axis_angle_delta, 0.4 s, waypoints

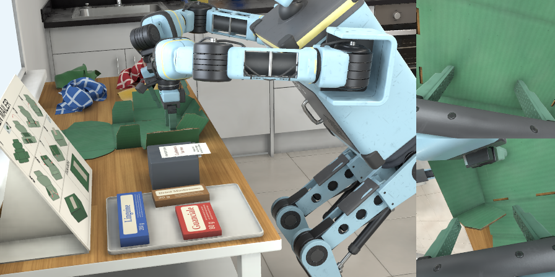R 475 -222 69, -34 0 -94, 94 -1 -34, 86. L 499 -82 15, 1 0 -100, 0 -100 0, 100. Base. Camera 668 1635 570, -15 -93 -33, -98 18 -5

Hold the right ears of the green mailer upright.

right position: 4.9 -0.1 0.8; rotation: 0.02 -1.00 0.00 19.6; gripper: 9.6
left position: -0.1 0.0 -1.1; rotation: -0.03 0.76 -0.65 0.4; gripper: 10.0
base: 0.0 0.0 0.0
